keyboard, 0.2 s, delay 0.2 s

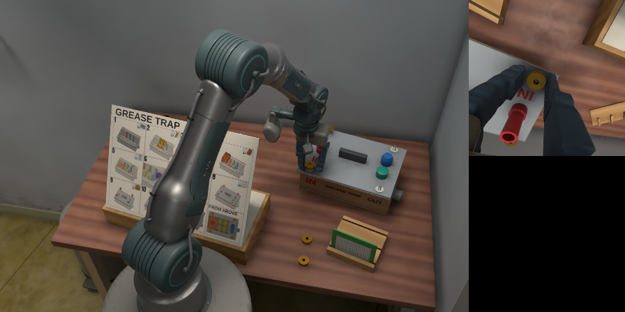R 139 1059 985, 0 100 0, -94 0 33, 35. Base. Camera 1197, -4 72 69, 100 6 0

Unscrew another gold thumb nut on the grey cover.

> d7 w3 e25
